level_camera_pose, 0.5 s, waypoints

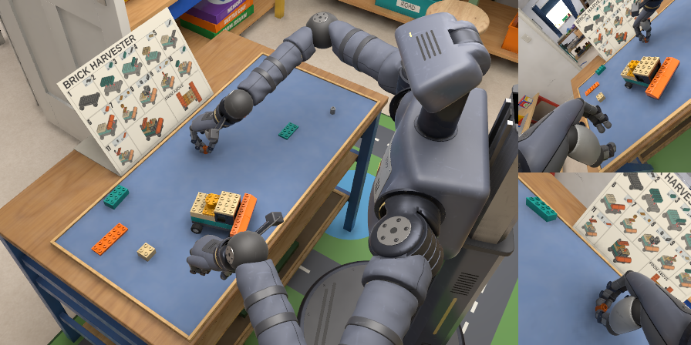R -154 1088 1022, 0 100 0, -90 0 43, 6, tips 15 37 124, 24 56 125, 6 60 125, -10 40 63, -21 40 57. L -92 979 566, 1 100 0, 77 0 -64, 23, tips 15 -28 125, 23 -66 125, 6 -66 125, -10 -41 66, -21 -40 59. Base. Camera 1859, 0 76 65, 100 0 0
R461772505500600500410500543006t500500500i500500500m500500500r500500500l500500500 L477745392501600500577500436023t500500500i500500500m500500500r500500500l500500500 B500500500

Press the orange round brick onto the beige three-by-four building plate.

R462768505500600500410500543000t502517493i499493497m500490496r500500496l500500497 Lr500500499l500500499
